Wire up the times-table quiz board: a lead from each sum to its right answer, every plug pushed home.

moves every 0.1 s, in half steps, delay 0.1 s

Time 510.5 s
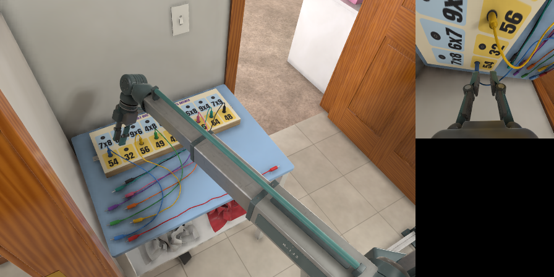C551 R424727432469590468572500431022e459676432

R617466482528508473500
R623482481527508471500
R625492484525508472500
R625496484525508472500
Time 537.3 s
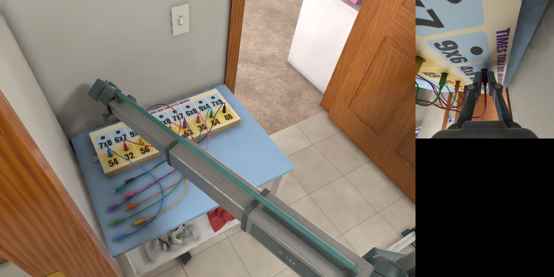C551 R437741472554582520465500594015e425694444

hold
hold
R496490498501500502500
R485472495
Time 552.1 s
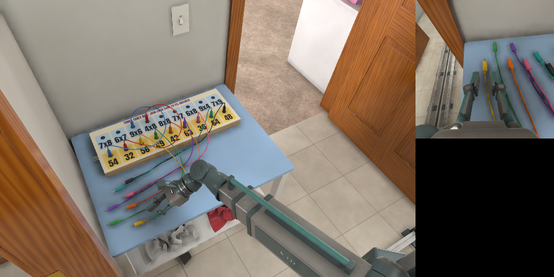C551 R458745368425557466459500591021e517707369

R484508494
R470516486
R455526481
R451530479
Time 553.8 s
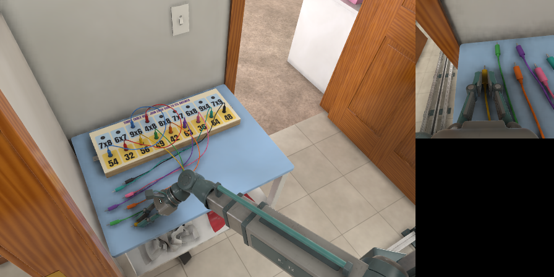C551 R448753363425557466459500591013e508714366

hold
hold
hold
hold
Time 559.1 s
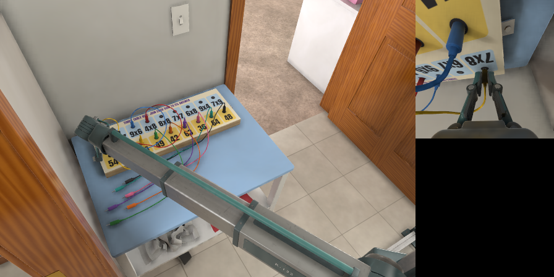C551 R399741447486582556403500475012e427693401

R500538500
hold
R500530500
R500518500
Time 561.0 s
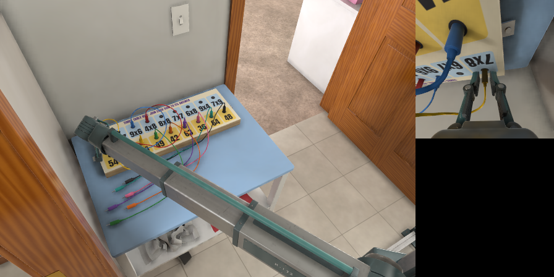C551 R399742447486582556403500475022e427694401

R507458477489504498500
R507452477476510496500
R507450477467516493500
R508448476462520493500
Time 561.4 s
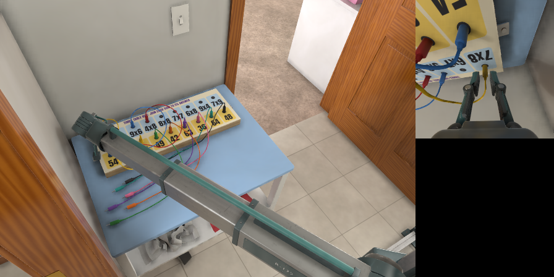C551 R400737444487584553403500477022e427687401

R509440473462522493500
R512436471463526495500
R515434467466530498500
R517438460468532499500
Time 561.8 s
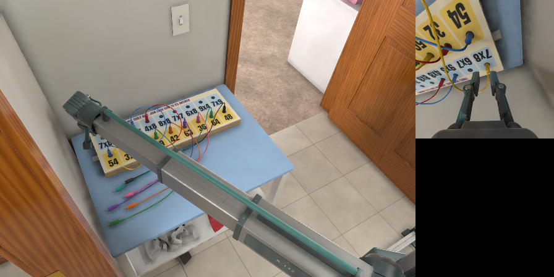C551 R401726439497595532400500491022e423673407

R523448450469534500500
R528462440471534502500
R533478429473536503500
R539490420474538504500
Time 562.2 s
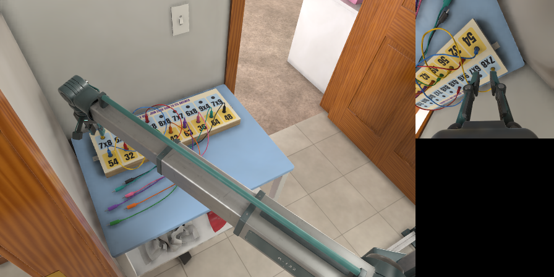C551 R405716431501599513401499511022e425662409

R542496414477538505500
R543498411478538507500
R543500411478538507500
R541504412479540508500
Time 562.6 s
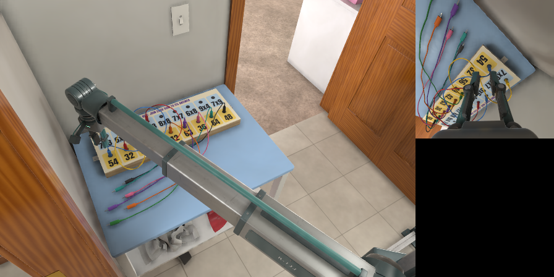C551 R412715416499600499406499534022e433660402

R542510414478540510500
R542520417479538511500
R540530422480538513500
R536540427479536516500
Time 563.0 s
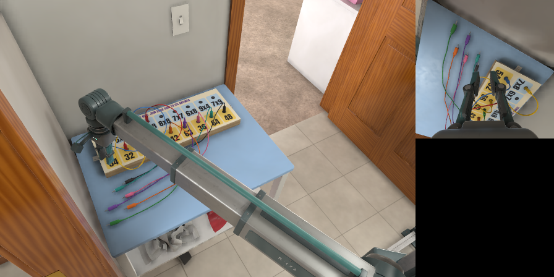C551 R418716403492599489415500553022e444663393

R536544430479536518500
R535544432480534520500
R536542437479534523500
R533540441480532525500
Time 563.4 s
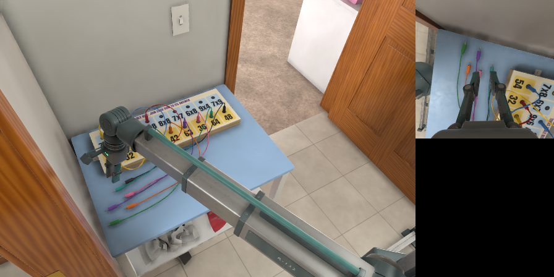C551 R425723389479596479429500571022e459671385

R533540444479530527500
R529536446479528530500
R527536452480524532500
R523534462481522533500
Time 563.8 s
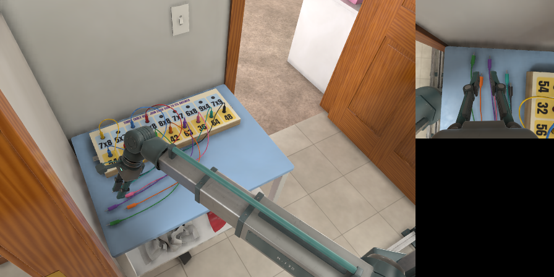C551 R431730379460588474444500583022e475681377

R519534471480520536500
R517534478481516538500
R514534481483514537500
R512534485485512533500
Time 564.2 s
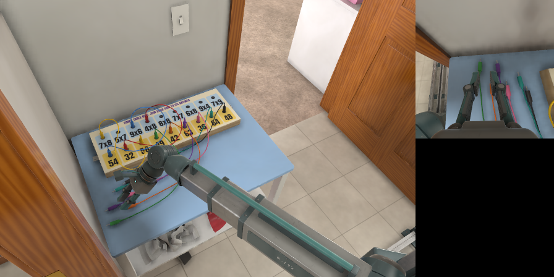C551 R435737371437572470457500590022e490694372

R511534484487510525500
R511536484492506514500
R509530487
R506518491
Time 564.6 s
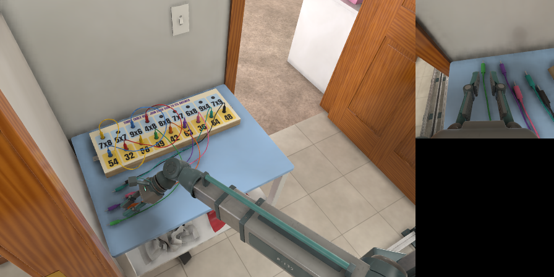C551 R437743369424558470463500593022e498705369

R502508496
hold
hold
hold
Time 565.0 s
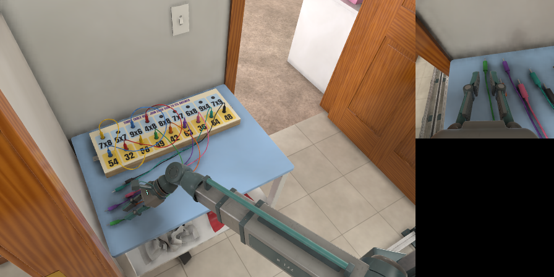C551 R438745367424557470463500593022e499708368

R484506494
R467514490
R452524483
R448530481
R459530484
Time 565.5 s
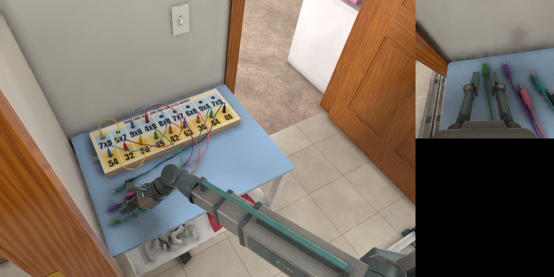C551 R433747366424557470463500593022e495709368

R474526488
R490518495
R497512499
R500508500
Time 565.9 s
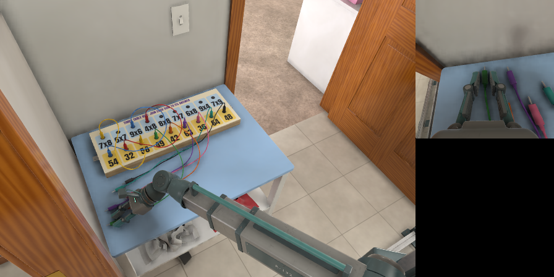C551 R427752364424557470463500593022e490713366

hold
hold
R500500500500498500478
hold
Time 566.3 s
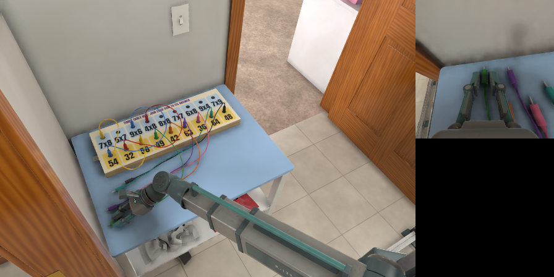C551 R427753364424557470463500593022e490714366

hold
hold
hold
hold
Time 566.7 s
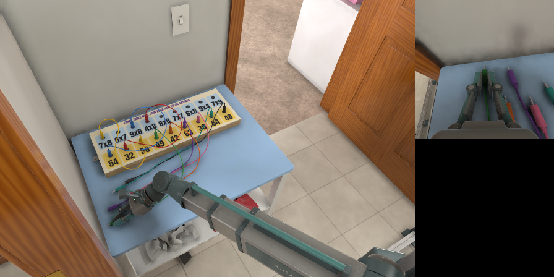C551 R427753364424557469462500593012e490714366

hold
hold
R500480500502500499500
R502456503502502496500
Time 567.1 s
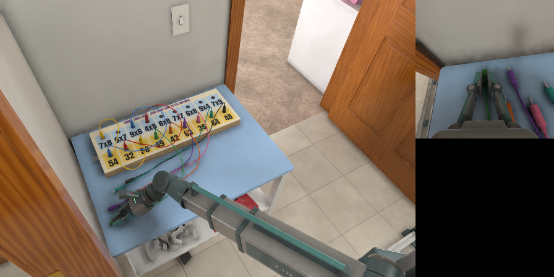C551 R427753364424557469462500593011e490714366

R505424518506502487500
R511404536508502479500
R513394551511500472500
R515392557512500471500
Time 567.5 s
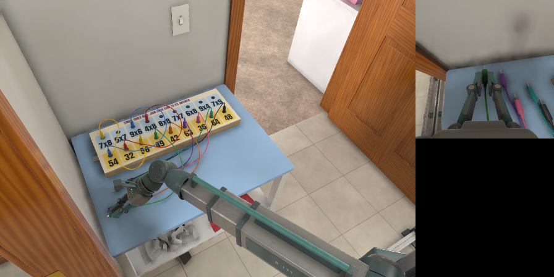C551 R428742366428563472463500593011e488702367

R516392559512502471500
R517394560512502471500
R520402568511502469500
R523416580513502468500
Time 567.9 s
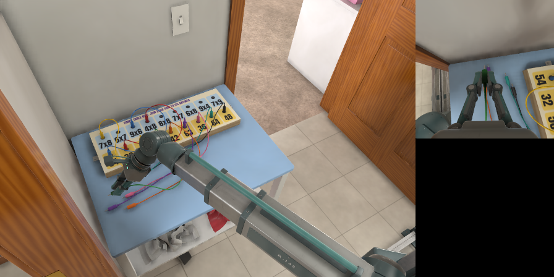C551 R432720378442579478464500593011e484679374

R528436596513502468500
R531454608513500468500
R534466613511500469500
R533472614511502469500
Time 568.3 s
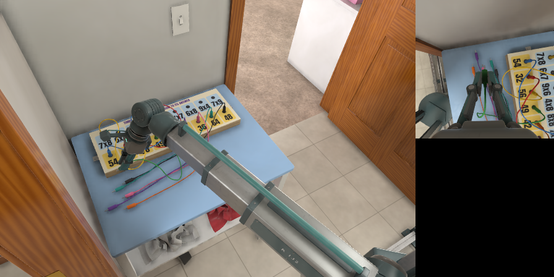C551 R436710393456589484465500593011e479663386

R535474615511502469500
R535474615511502469500
R535478615511500469500
R534482616513500468500
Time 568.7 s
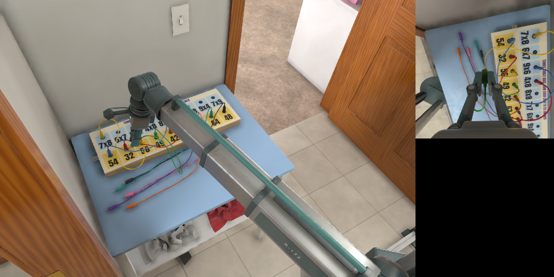C551 R443705416476597491465501594011e475655401

R535488618514502470500
R536494619514502470500
R536500617511502469500
R536504617511500469500
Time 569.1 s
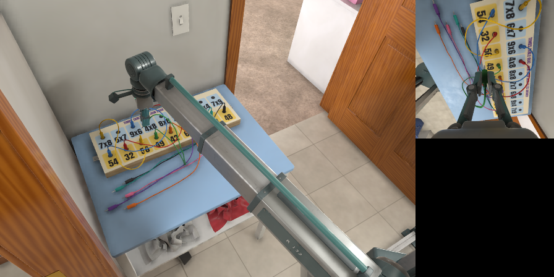C551 R449703436494600498466500594011e470650417

R535504618511500469500
R535504618511500469500
R538504618511502469500
R538506618511502469500
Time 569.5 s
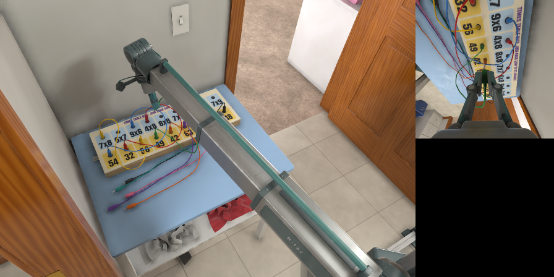C551 R456703457513599504466500594011e465651434

R538508618513502468500
R535516615513500468500
R531540601513502465500
R524570582513502465500
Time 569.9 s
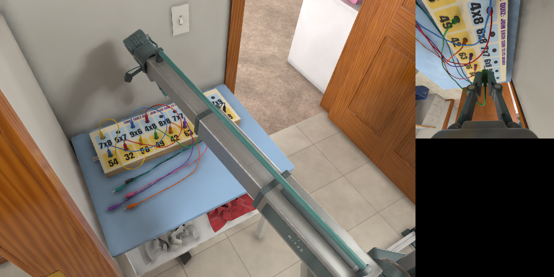C551 R463705478532594511467500595011e461654450

R514598552512500466500
R508612531511500469500
R503610512509500477500
R499598503506500484500
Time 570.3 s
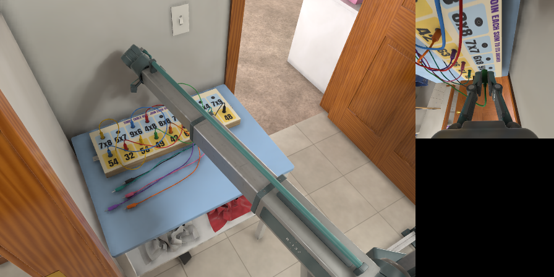C551 R466722487550585516468500595011e454672458

R500578500
R500556500
R500532500
R500514500
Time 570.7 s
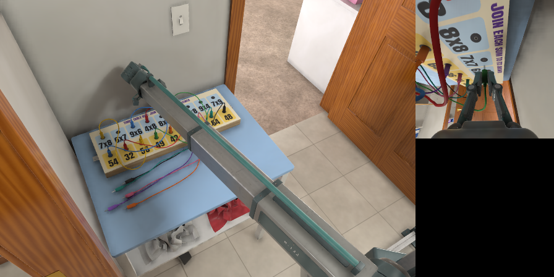C551 R466735487555582518468500595011e450687458

hold
hold
hold
R499506498
R499512498
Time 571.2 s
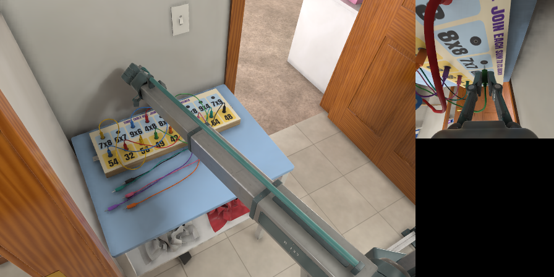C551 R466737487554582518468500595011e451689458

R499516498
R500518500
R500520500
R500522500
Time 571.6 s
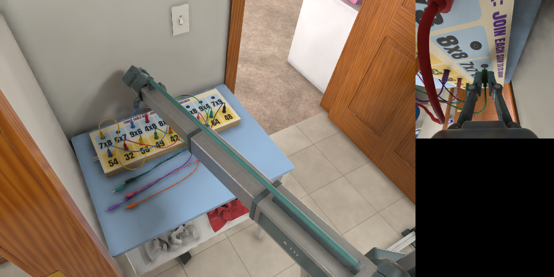C551 R465739487554582518468500595011e450691458

R500528500
R500530500
R500532500
R500532500
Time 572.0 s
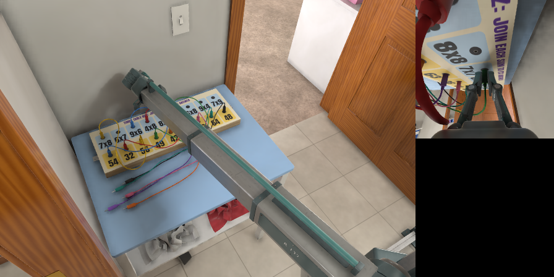C551 R465742487555582519468500595011e450694457

R500530500
R500528500
R500516500
R500504500
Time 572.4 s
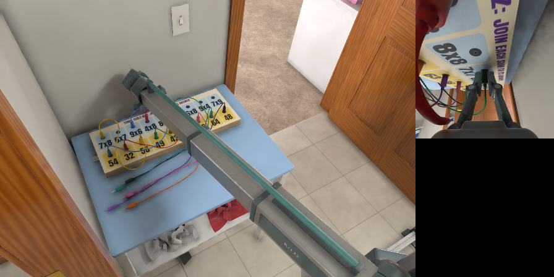C551 R465742487556581519468500595011e449695458

R500500500
R500498500
hold
hold
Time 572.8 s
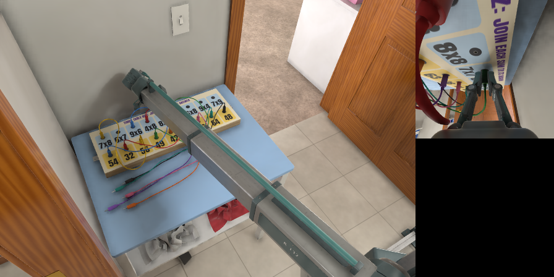C551 R465742487555582518468500595011e450694458

R500498500
R500498500500500500510
hold
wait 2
R497498499
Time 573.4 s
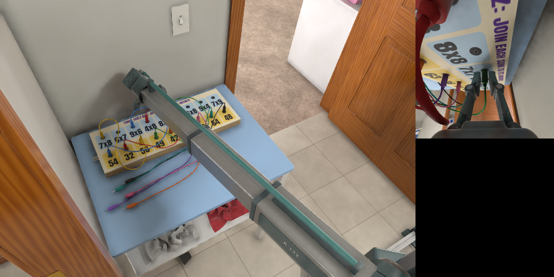C551 R465742487554582518468500595021e450694458

R491482496
R482462490498500504500
R475434476495498515500
R477412460491498527500
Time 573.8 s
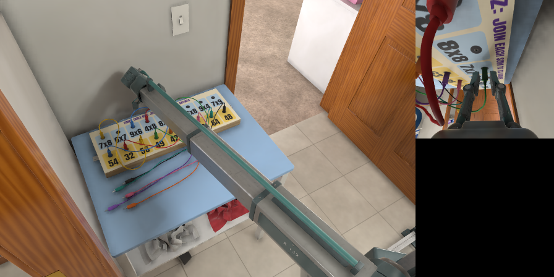C551 R464739487554582518468500595022e449691457

R483404444488496536500
R489406434485496540500
R489422424484496541500
R490440414484496541500
